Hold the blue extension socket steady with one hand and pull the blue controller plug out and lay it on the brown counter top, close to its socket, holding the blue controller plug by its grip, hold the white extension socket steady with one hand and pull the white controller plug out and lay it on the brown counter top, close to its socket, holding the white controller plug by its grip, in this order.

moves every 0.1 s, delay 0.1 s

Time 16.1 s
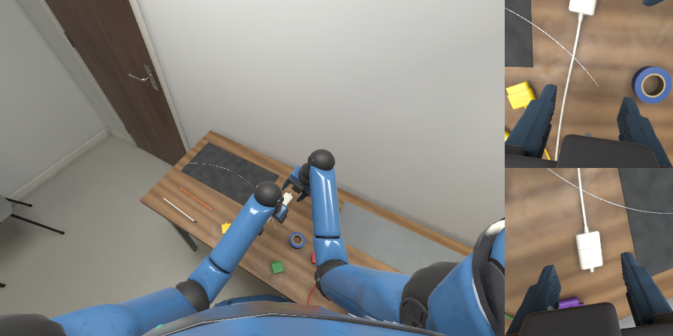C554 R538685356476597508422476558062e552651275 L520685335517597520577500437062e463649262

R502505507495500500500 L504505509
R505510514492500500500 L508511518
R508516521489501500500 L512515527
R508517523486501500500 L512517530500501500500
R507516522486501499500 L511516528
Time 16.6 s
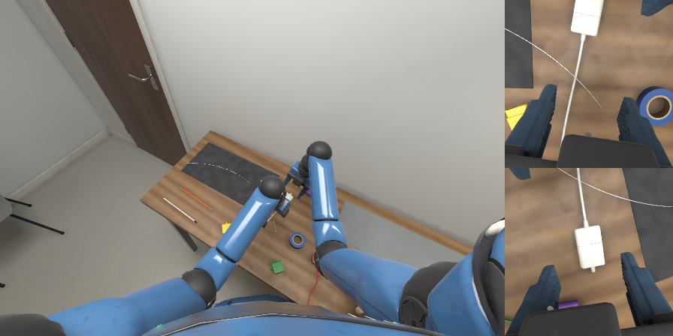C554 R540690363476597494423485562062e553647286 L524691344517597520577500437062e466647268

R505511516487500499500 L509512521
R503507510488500500500 L506507514
R502504506491501500500 L504504509
R502503504495500500500 L503502506
L501501503
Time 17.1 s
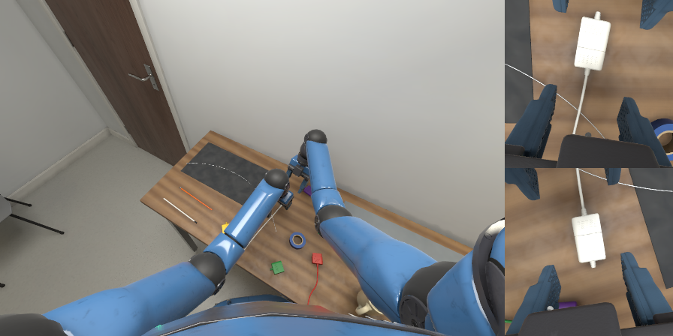C554 R542696370476593473423499564062e554636306 L528696353517597519577499436062e472642276

R500500501
hold
L500500500
hold
R500501500500500500495 L500501500500500501495
R500506499 L501506502
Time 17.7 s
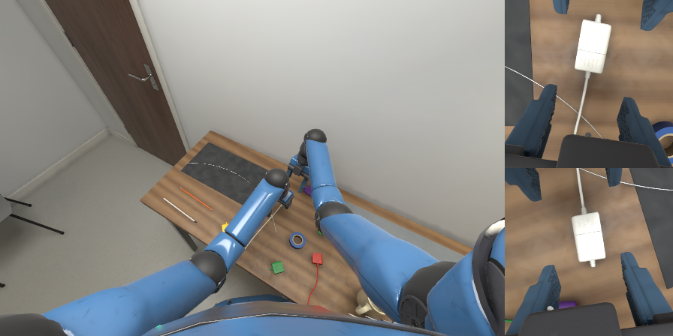C554 R542696371476593472423500564062e554634307 L528696354517597520577500436062e472641277

R499512498500501499500 L503512504
R496522495 L505522506
R495529494 L506529508
R495527494 L505527507
R495521495 L504521505
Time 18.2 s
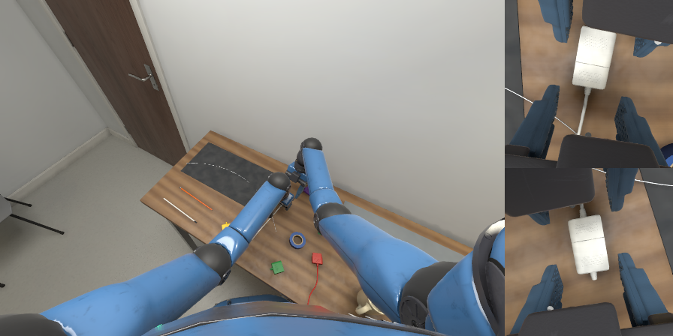C554 R541707368477593472423501564057e553635307 L531707357516597519577500436057e475638281

R496515496 L503514503
R498510496 L502509502
R498507497 L501508501
R498506497 L501506501
R499503499 L501503501
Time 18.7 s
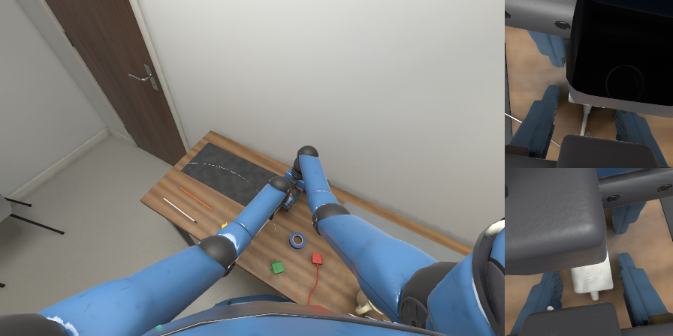C554 R539714366477593472423501564057e552635307 L532715359516597520577500436057e478635285

R500501500 L500501500
hold
hold
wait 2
R500500500500500500460 L500500500501500500460
R500500500500500500460 L500500500501500500460
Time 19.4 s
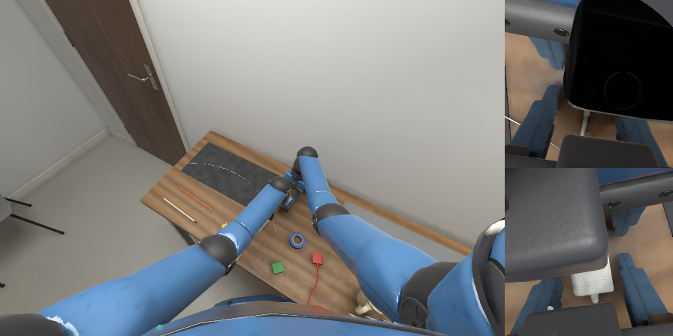C554 R539715366477593472423500564057e552635307 L532715359516597520577500436057e478634285

R500499500500500500460 L500499500500500500460
L500499500500500500460
R500500500500500500460 L500500500500500500460
R500500499500500500490 L500500500
R500500499500500500490 L499500499
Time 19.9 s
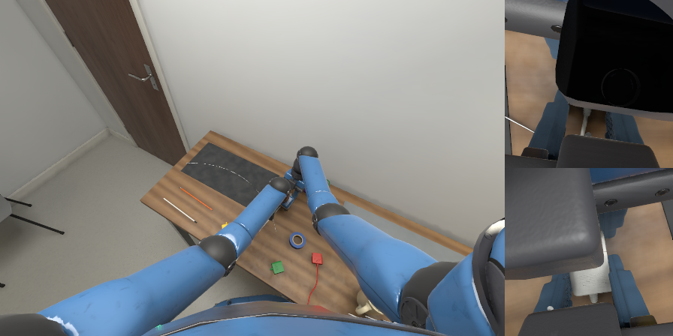C554 R539715367477593472423500564038e552635307 L532715359516597520577501436038e478635285

R500500499499500500490 L498500498
L496500496
L494500494
L492500492
L491500490
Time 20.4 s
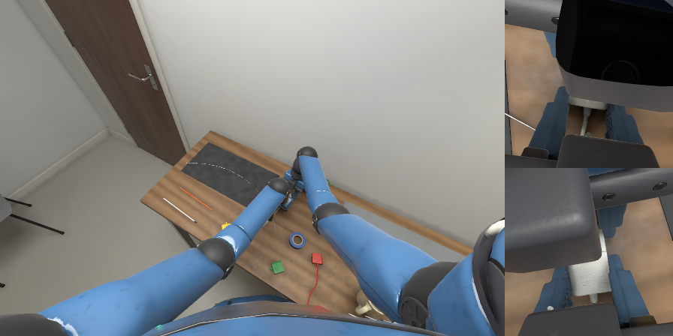C554 R538714366476593471423501564038e552635307 L531715358517596521577501436038e477636283

L491499488
L492498487
L497497491
L500498494
L500501495
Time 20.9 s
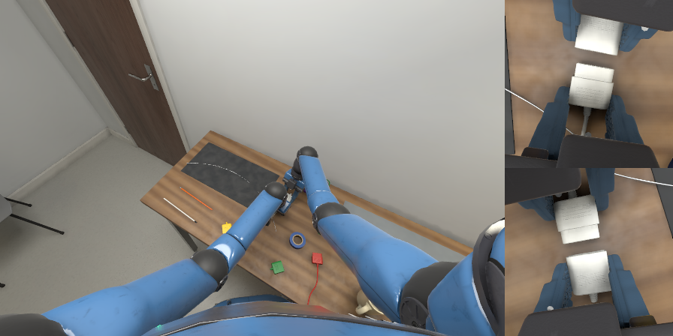C554 R539715366477593472423501564038e552635307 L529714353516597521577501436038e473641278

L500503497
R500500500 L501502498
L501502499
hold
hold
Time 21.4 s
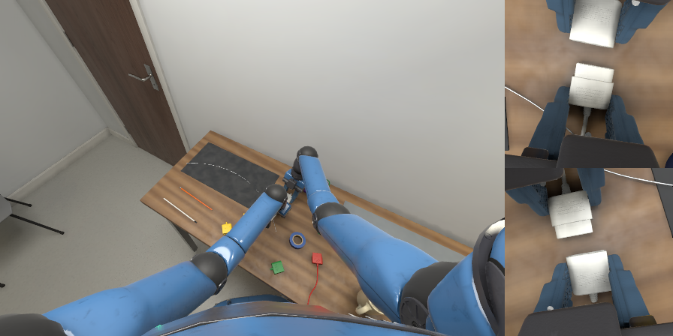C554 R539715366477593472424501564038e552635307 L529715351516597520577501436038e473641277

R500500500500500500519 L500501500500500500519
hold
hold
hold
hold
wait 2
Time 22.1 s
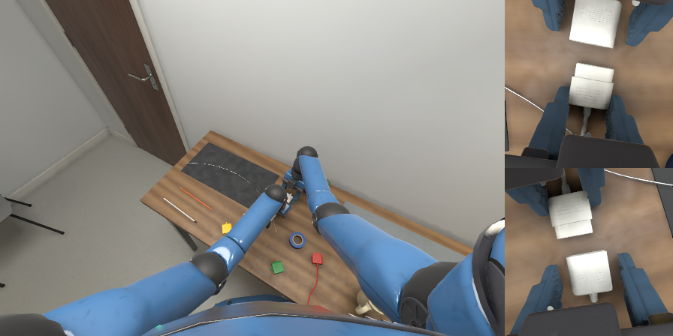C554 R539715366477593472423501564057e552635307 L529715351516596521577501436038e473641277

hold
hold
L500500500
R501497501 L499497499
R502491502 L498492498
R504482504 L497483497
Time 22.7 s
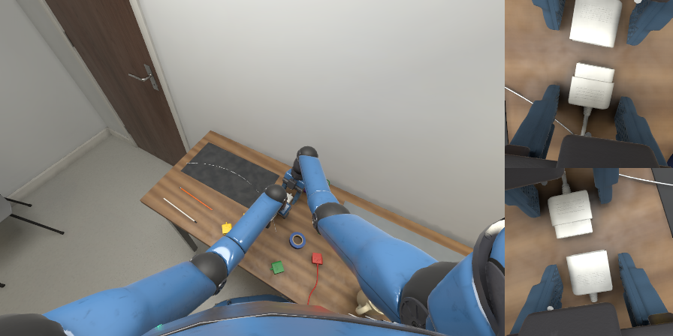C554 R539714366477593472423501564057e552635307 L528715351516597520577501436057e472641276

R505473506 L495472494
R504467506 L494467492
R503467503 L494468492
R502474501 L494474493
R500482500 L496483496
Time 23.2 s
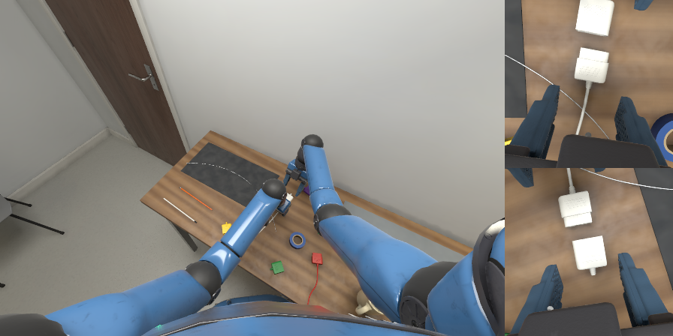C554 R541700369477593472424501564057e553635306 L526700348516596521577501436057e469645272

R500490500 L498491498
hold
L500499500
hold
hold
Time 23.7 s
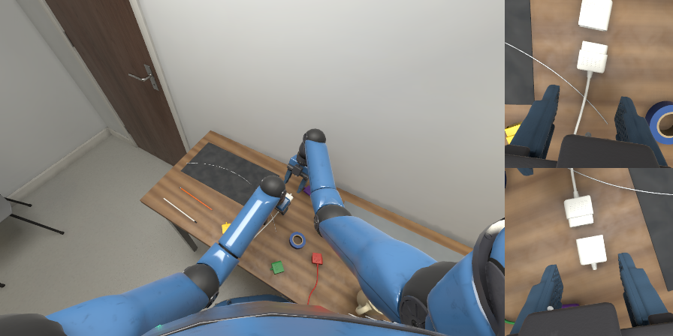C554 R541695369477593472424501564057e553635306 L525695347516597520577501436057e468645270

hold
hold
hold
hold
hold
